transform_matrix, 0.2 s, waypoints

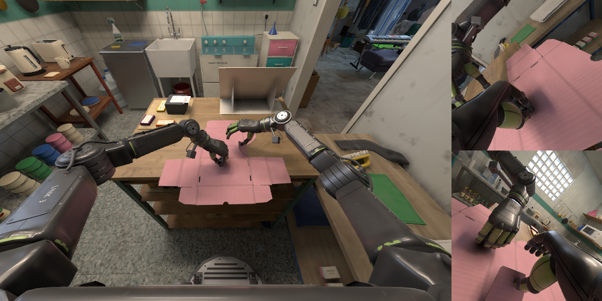R 607 -48 72, 9 46 -88, 15 87 47, 61, tips 15 9 125, 21 85 125, 4 86 125, -12 86 122, -27 88 109. L 513 27 16, 1 -2 -100, -1 100 -2, 0, tips 14 -47 122, 23 -52 124, 3 -48 124, -12 -51 122, -28 -53 109. Base. Head 0 48. Camera 100 -1 564, 67 0 -74, 0 -100 0
right matrix: -0.984 0.153 0.090 0.607 0.177 0.872 0.457 -0.048 -0.009 0.466 -0.885 0.072; gripper: 0.061; thumb: 0.015 0.009 0.125; index: 0.021 0.085 0.125; middle: 0.004 0.086 0.125; ring: -0.012 0.086 0.122; little: -0.027 0.088 0.109
left matrix: -1.000 -0.015 0.008 0.513 -0.015 1.000 -0.016 0.027 -0.007 -0.016 -1.000 0.016; gripper: 0.000; thumb: 0.014 -0.047 0.122; index: 0.023 -0.052 0.124; middle: 0.003 -0.048 0.124; ring: -0.012 -0.051 0.122; little: -0.028 -0.053 0.109
base: 0.000 0.000 0.000
head: 0.000 0.838

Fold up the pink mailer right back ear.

right matrix: -0.987 0.145 0.066 0.608 0.159 0.908 0.388 -0.036 -0.004 0.394 -0.919 0.058; thumb: 0.016 0.010 0.125; index: 0.021 0.086 0.125
left matrix: -1.000 -0.015 0.003 0.511 -0.015 1.000 0.001 0.031 -0.003 0.001 -1.000 0.003; thumb: 0.013 -0.044 0.122; index: 0.023 -0.055 0.126; middle: 0.003 -0.051 0.126
